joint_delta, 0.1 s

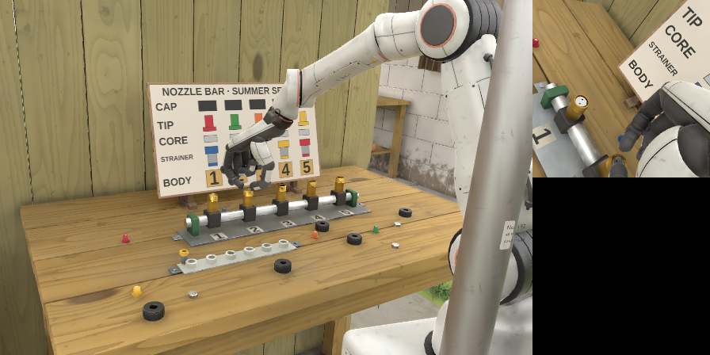R joints -16 17 98 13 43 -53, 640 240 98, -5 -4 -100, 74 67 -6, 6, tips 25 47 155, 25 87 156, 9 61 101, -14 58 88, -31 57 79. Torso joints 426. Base. Camera -432 534 467, 91 -29 -29, -29 -96 5

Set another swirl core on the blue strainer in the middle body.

R506483496486525499504t500498500i500502500m500500503r500500503l500500502 B500500500
